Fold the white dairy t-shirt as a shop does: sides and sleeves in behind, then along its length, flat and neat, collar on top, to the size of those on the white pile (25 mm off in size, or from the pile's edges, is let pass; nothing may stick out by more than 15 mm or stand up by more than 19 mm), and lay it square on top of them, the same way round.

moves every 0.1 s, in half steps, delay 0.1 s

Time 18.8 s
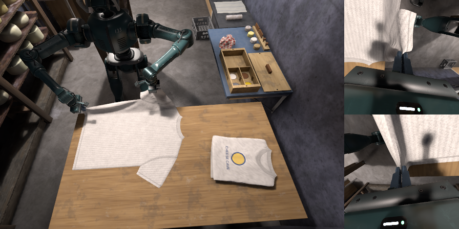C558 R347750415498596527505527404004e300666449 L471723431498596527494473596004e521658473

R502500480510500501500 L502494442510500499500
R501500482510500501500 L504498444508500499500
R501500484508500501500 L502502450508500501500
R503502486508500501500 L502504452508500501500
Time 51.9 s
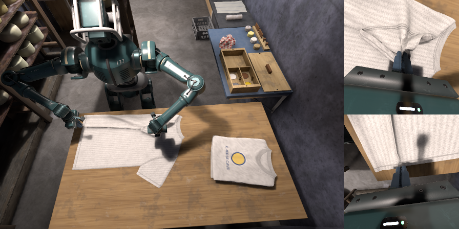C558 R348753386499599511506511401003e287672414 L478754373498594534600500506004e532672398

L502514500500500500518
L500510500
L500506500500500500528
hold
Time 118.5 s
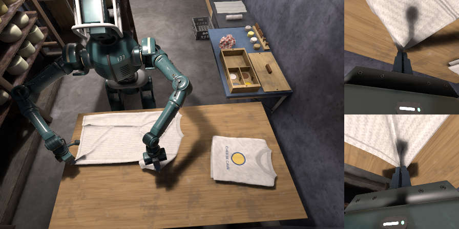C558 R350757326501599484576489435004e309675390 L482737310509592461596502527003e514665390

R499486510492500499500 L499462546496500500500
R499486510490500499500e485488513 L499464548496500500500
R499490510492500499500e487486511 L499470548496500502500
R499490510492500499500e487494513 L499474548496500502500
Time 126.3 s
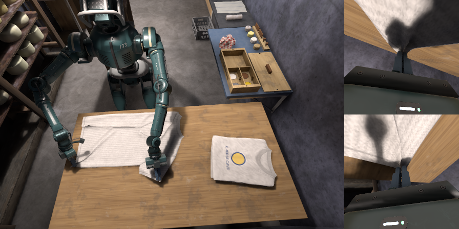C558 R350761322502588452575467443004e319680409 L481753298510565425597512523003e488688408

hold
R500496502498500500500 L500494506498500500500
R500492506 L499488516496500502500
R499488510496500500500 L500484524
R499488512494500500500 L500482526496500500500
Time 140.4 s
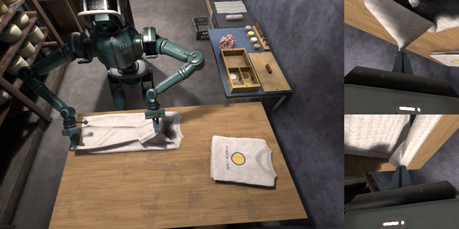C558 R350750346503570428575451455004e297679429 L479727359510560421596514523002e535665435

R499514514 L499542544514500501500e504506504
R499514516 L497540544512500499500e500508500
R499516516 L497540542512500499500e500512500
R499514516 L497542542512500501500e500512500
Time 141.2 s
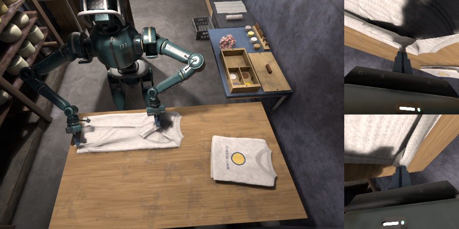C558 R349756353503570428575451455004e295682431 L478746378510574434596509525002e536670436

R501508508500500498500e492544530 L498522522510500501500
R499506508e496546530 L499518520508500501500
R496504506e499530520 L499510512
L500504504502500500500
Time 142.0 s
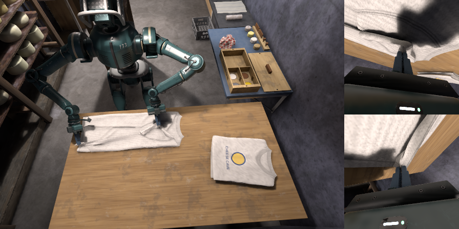C558 R349758355503570428575451456004e294692438 L478751383510579440596508526002e536672436

L500498498
hold
L500500498
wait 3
R500502502 L500504506
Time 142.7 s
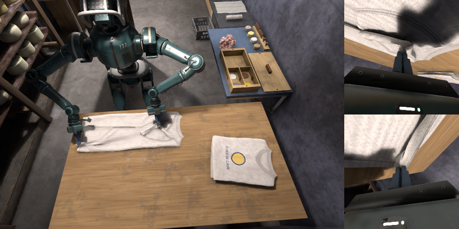C558 R349758355503570428575451456004e294692438 L478751383510579440596508526002e536672436

R500504504502502500500 L499508512
R499504508504502500500 L499512516
R501504508506500500500 L499514518
R499506508 L500516522502500500500
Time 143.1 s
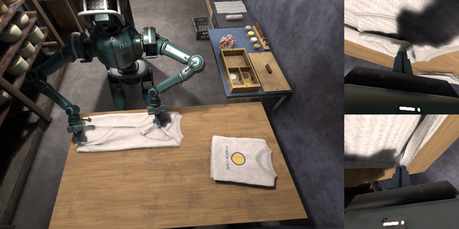C558 R349759356503571429574451454004e294692438 L478752385510579440596508526002e536673436

R499508510506500500500 L500518524e505516508
R499508512506500500500 L498518524e507526513
R499506510506500500500 L498518524502500500500e507524513
R499508508506500500500 L500516522
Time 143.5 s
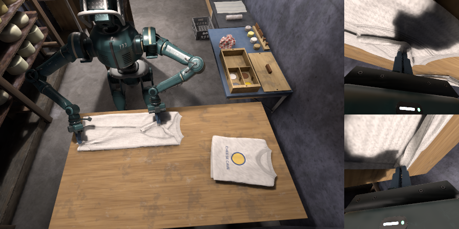C558 R349760358502573432575454452004e294691438 L478756390510580440596508526002e537677438

R500506506504500500500 L501514520
R499506508504500500500 L499514518
R500506506504500500500 L499510512
R500504502 L500506506
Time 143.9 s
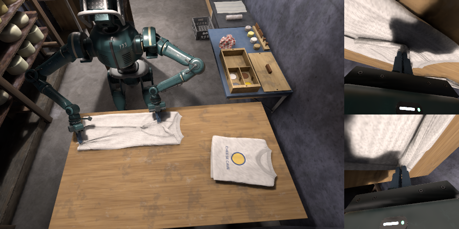C558 R349761360502576435575455451004e294691438 L478759394510580441596508526002e537680439

L500502502
hold
hold
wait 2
R500498500 L500492498
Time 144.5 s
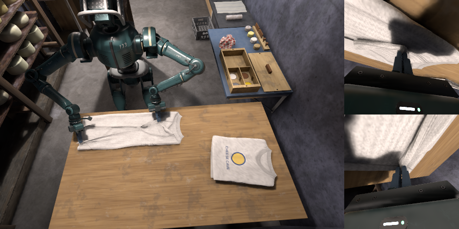C558 R349762360502576436575456450004e294691438 L478760395510580441596508526002e537680439

R500494498 L500484496
R500492496 L501480492
R500490494502500500500 L501476488498500500500
R500488494 L501472484496500500500
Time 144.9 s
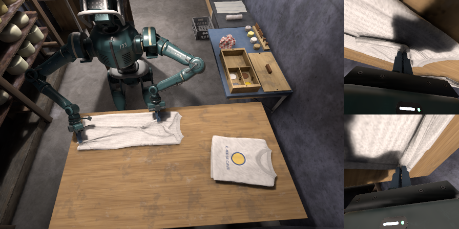C558 R349761360502577436575456450004e294691438 L478757394510580441596508526002e538679440

R501486492 L501468482
R501484490502500500500 L502462476496500500500
R499484488 L500458474
R501482488 L500454468496500500500
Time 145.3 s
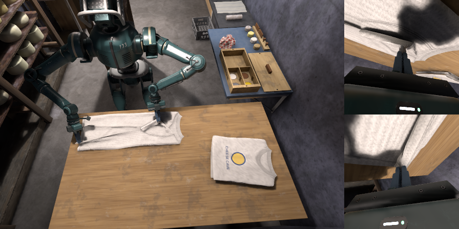C558 R349757358502578437575457450004e294690437 L478749389510578439596508526002e538675440

R501480486502500500500 L503446460496500500500
R501478482e503496492 L503438450496500500500e496462496
R500474478e503492490 L502430440496500500500
R500476476502500500500 L503430430496500500500
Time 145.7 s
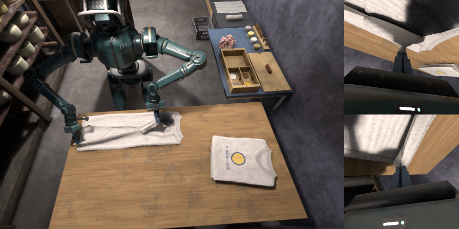C558 R349753354502578438575457449004e294688435 L478736379510577437596509526002e539669440

R502478474 L503436424494500500500
R502482472502500500500 L503450422
R502486472502500500500 L501462424496500500500
R500490470502500500500 L501472422494500500500
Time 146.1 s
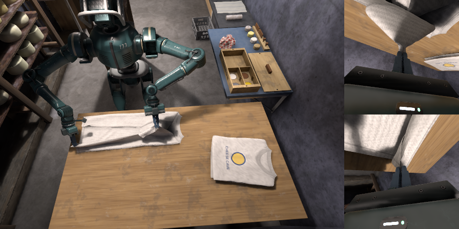C558 R349748348502579439575458449004e296687432 L479724363510575434596509526002e536662437

R502492468502500500500 L502478418494500500500
R502494468 L504488418494500500500e474492470
R502498470502500500500 L504496420
R500506468 L503514422496500500500
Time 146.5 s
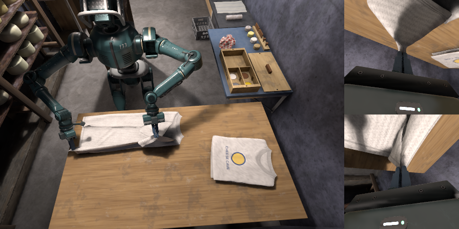C558 R350747342502580440575459448004e299687428 L480720345510572432596510525002e530660430

R502514468502500500500 L501534424494500500500
R502520470 L503550426494500500500
R502524470502500500500 L503556428496502500500
R502524472 L503556432496502500500
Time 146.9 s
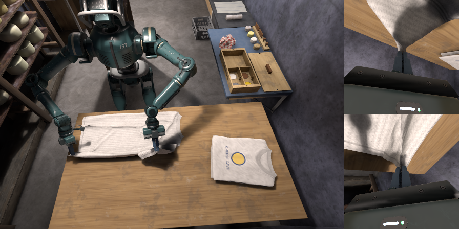C558 R350750335502581441575460447004e303688424 L480727328511570429596511525002e522665422

R500520474502500500500 L502554438496500500500
R500518478 L502548442496500500500
R501516480 L502546446496500500500
R501516482 L501542452496500500500
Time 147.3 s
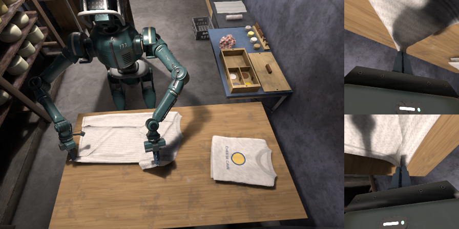C558 R350755329502582442575461447004e307690420 L481738315510568427596511524002e512673415

R501514482502500500500 L501540456496500500500
R501512484 L501538460
R501510486 L500534466498500500500
R501510488 L502528470
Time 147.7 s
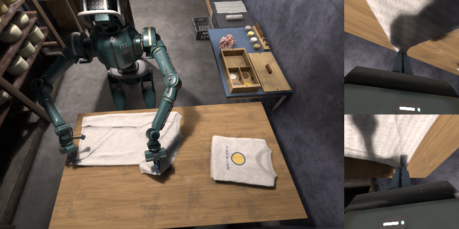C558 R350758325502582443575461446004e311692417 L481746305510566426596511524002e502681411

R501510490 L502522474496500500500
L501514486
hold
L500500500
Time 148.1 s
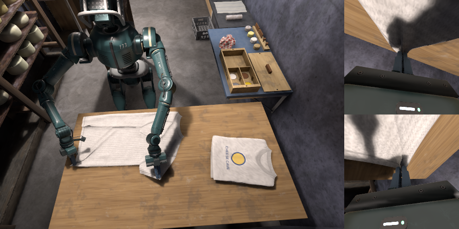C558 R350759324502582443575461446004e313693416 L482750301511565425596512524002e494686409

hold
hold
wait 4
R500496504 L499492510
R500494506 L498486522498500502500
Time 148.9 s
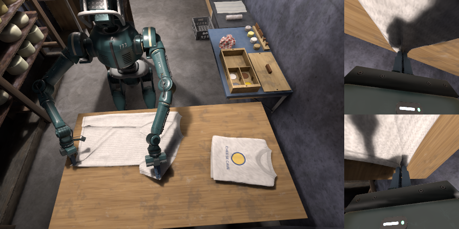C558 R350759324502582443575461446004e313693416 L481750301511565425596512524002e494686409

R499490508498500500500 L500482526496500502500
R499490510496500500500 L500484526496500500500
R499492512496500500500 L500478532496500500500
R499492514496500500500 L499472538496500500500
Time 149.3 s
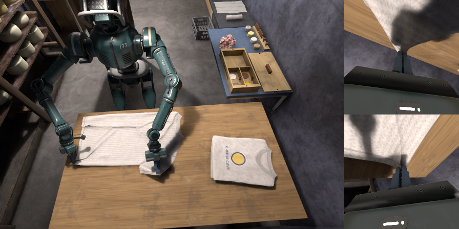C558 R350757326502581442575460447004e311692418 L481747307511563423596513524002e502682411

R499488516496500500500 L499468540494500500500
R499488516496500500500 L497470540494500500500e541474521
R499490516494500500500 L497468540494500500500
R499490516 L499468540496500500500
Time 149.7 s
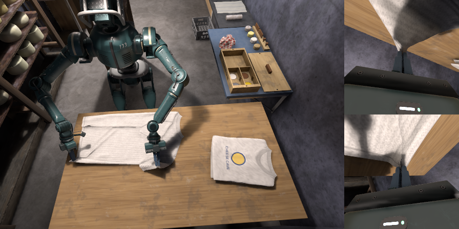C558 R350755329502579439575458449004e307691420 L481739315511560420596513523002e512677416

R499490516496500500500 L499468540496500500500
R501488514494500500500 L499468538496500500500
R499490516494500500500 L499470540494500502500
R499490516496500500500 L499470540494500502500
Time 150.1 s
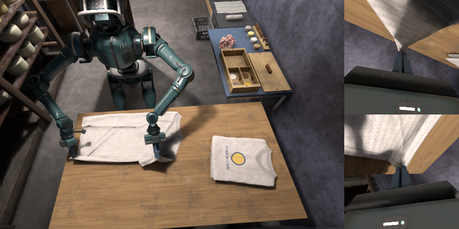C558 R350752333502577436575456450004e304691423 L481733324511557418596514523002e520673420

R499490516496500500500 L499470540494500500500
R499488514496500500500 L497468540
R499488514494500500500 L497468540496500500500
R499490516494500500500 L499470538494500500500
